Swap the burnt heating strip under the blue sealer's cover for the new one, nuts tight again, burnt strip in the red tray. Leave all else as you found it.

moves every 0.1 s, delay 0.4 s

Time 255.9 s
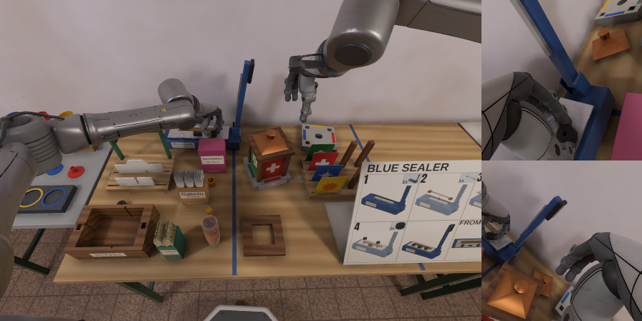C551 R534580364500600500485500599064t512511634i526591635m507591636r489543571e621528312 L473640405500600500434500425019t516467633i526431635m506432634r489456568e396573324 E502550

L501498498500505500500t500501500i501500500m500498500
Lt500501500i501499500m500498500
Lt500502500i500497500m500497500
Lt499506500i500494500m500494501r500500501
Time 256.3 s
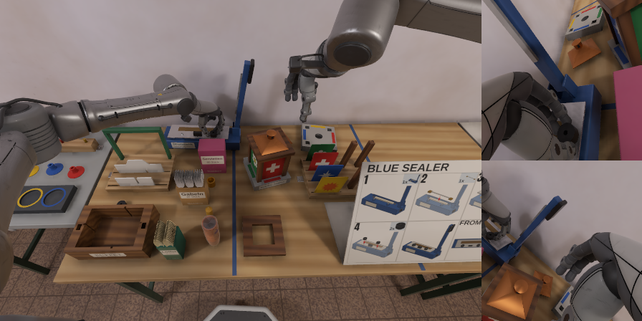C551 R534580364500600500485500599064t512511634i526591635m507591636r489543571e621528312 L473640405500600500413500451021t516468634i525429635m506432634r489456568e398568326 E502550

Lt499506500m500494501r500500502
Lm500495500r500500502
L500499499r500500502
Li500499500
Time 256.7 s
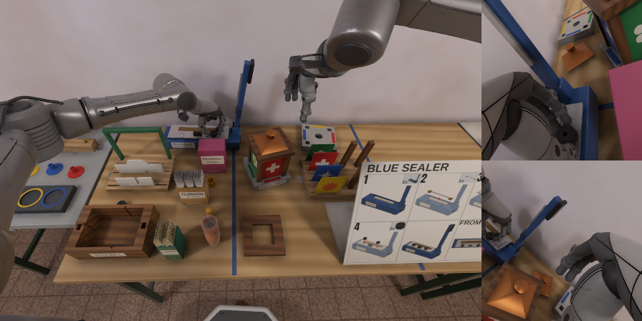C551 R534580364500600500485500599064t512511634i526591635m507591636r489543571e621528312 L474640405500600500412500453026t515470634i526428635m506429635r489456568e399568327 E502550

L500499499
hold
hold
L498487497500501500500t500502500i500498500m500498500
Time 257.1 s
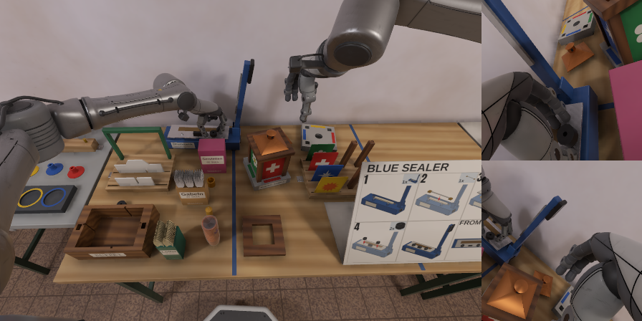C551 R534580364500600500485500599064t512511634i526591635m507591636r489543571e621528312 L474640405500600500412500453037t514476634i526423635m506423635r489456571e399568327 E502550

L495474493
L489467483500502500500e482481495
L481467474499504500500e473479488
L476467469499505501500e470477485
L473469466499506501500
L469475464499507500500
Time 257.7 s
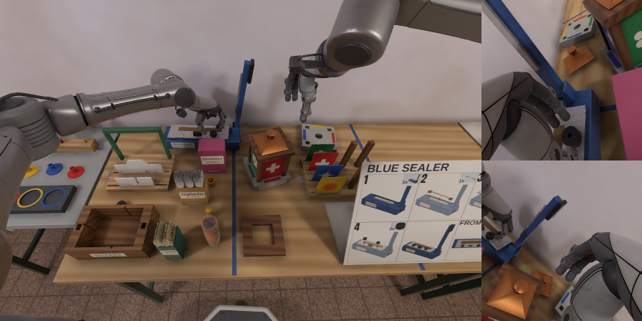C551 R534580364500600500485500599064t512511634i526591635m507591636r489543571e621528312 L472633403500600500411500454040t514477634i526421635m506421635r489456571e393563325 E502550

L465484463499508500500
L463493462499508500500
L462499462499508500500
L461505463499508500500
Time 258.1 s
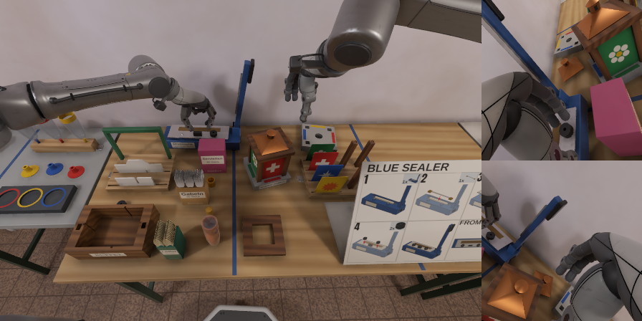C551 R534579364500600500485500599064t512511634i526591635m507591636r489543571e621528312 L462620390499600501408499461040t514477634i526421635m506421635r489456571e379553316 E502550

L461509464499508500500e478493471
L462513465499508500500e479493470
L462516465499508500500e482494472
L463520466499507500500
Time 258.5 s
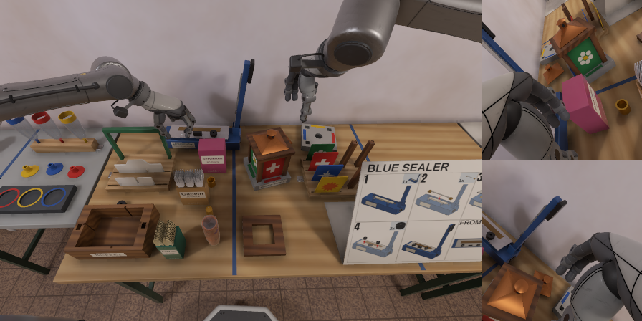C551 R534579365500600500485500599064t512511634i526591635m507591636r489543571e622528312 L444618373499600501404499473040t514477634i526421635m506421635r489456571e365549302 E502550

L464522468499506500500
L465526470499506500500
L466530471499505500500
L470531474499504500500
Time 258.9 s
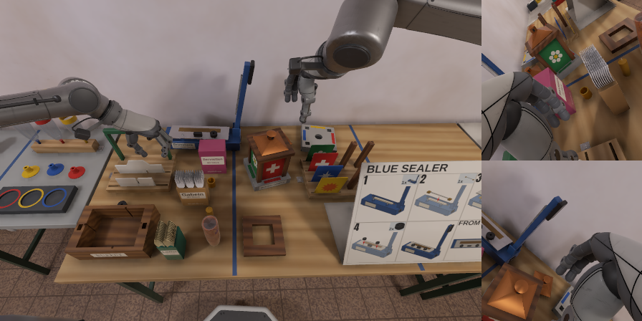C551 R534580365500600500485500599064t512511634i526591635m507591636r489543571e622528312 L430624360499600501402499483040t514477634i526421635m506421635r489456571e357546288 E502550

L474530477500503501500
L478528482500503501500
L483524485
L488519488499501500500
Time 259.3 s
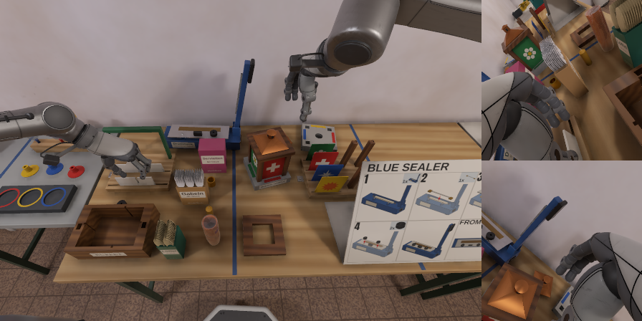C551 R534579365500600500485500599064t512511634i526591635m507591636r489543571e622528312 L415635348500600500400500490040t514477634i526421635m506421635r489456571e352547278 E502550

L491514491500501500500
L495507495
hold
hold
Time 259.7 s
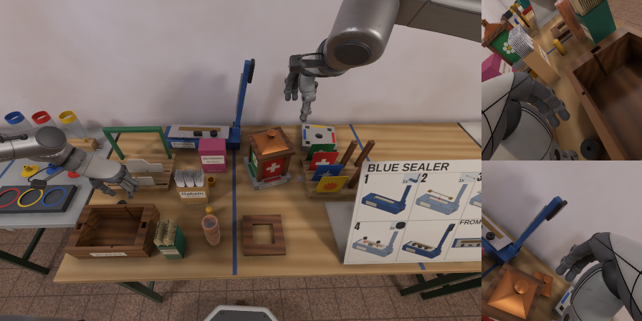C551 R534579365500600500485500599064t512511634i526591635m507591636r489543571e622528312 L406647340500600500400500494040t514477634i526421635m506421635r489456571e351550275 E502550

hold
hold
hold
L502498499
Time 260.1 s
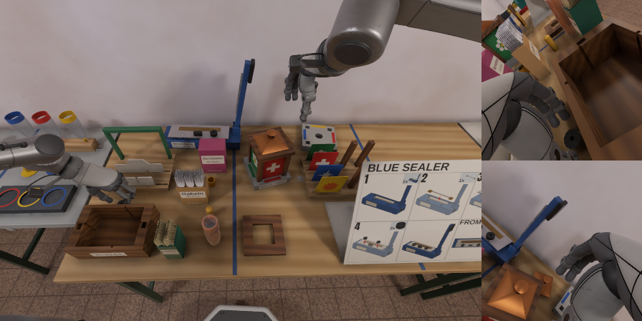C551 R534579365500600500485500599064t512511634i526591635m507591636r489543571e622528312 L404650339500600500400500495040t514477634i526421635m506421635r489456571e351551274 E502550

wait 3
L501506499t500497500i500503500m500502500
L501512499i500501500m500501500
L501513499t501490498i499504499m500504499r500500498
L501510499t500499500i500502500m500502500r500500501e503505507
